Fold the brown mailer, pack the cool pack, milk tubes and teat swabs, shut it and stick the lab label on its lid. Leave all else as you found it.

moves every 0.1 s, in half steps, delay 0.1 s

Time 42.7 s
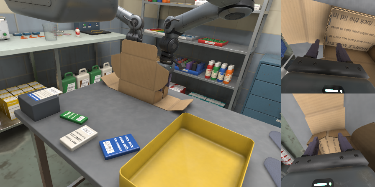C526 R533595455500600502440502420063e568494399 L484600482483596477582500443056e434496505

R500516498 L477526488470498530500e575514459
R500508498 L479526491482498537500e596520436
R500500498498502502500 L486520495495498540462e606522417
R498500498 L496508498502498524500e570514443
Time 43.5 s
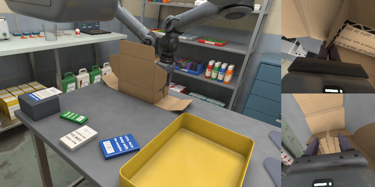C526 R533594455500600501439501421064e568493399 L479606480456581461581517444012e456500489

L496502500500500500500
L496502500496500494500
L498502498491500487500
L500500498489500483500
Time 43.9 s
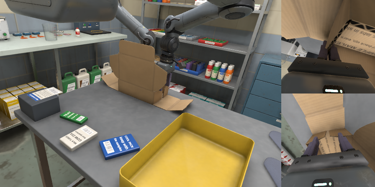C526 R533594455500600501439501421064e568493398 L479606480460581458582511443010e452500493

L502498496489500485500
L502498498493500489500
L502500498
hold
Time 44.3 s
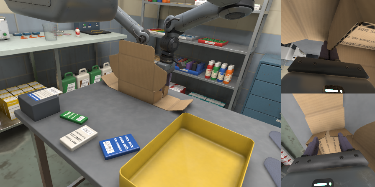C526 R533594455500600501439501421065e568493399 L480605479467582453582500443008e448499496

hold
hold
R500500500
hold
